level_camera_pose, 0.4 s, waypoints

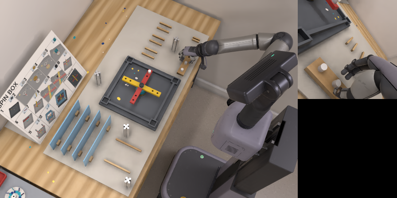R 282 1554 920, 0 100 0, -90 0 44, 26, tips 13 20 104, 20 59 105, 5 59 105, -8 34 56. Base. Camera 1608, 6 91 41, 100 -6 0
R570888480500600500410500544026t500500500i500500500m500500500r500500500 B500500500

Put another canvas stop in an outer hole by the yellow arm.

R570892480500600500410500544027
